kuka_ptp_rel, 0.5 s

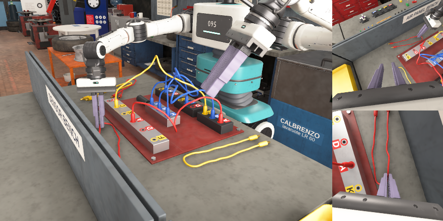R joints 85 4 -91 43 93 -75 -26, 625 -23 902, 8 18 -98, 90 -43 0, 5. L joints 110 85 -85 109 99 -78 2, 482 384 1134, 51 -23 -83, -41 -91 0, 30. Torso joints 385. Base. Camera 890 836 1342, -49 -77 -41, -85 53 1

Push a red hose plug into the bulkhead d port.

R: PTP_REL {A1 -0.45, A2 0.51, A3 0.04, A4 0.30, A5 -0.24, A6 0.32, A7 -0.20}
R: GRIP(24.9)
L: PTP_REL {A1 0.01, A2 -0.05, A3 0.01, A4 0.01, A5 -0.02, A6 -0.02, A7 0.06}
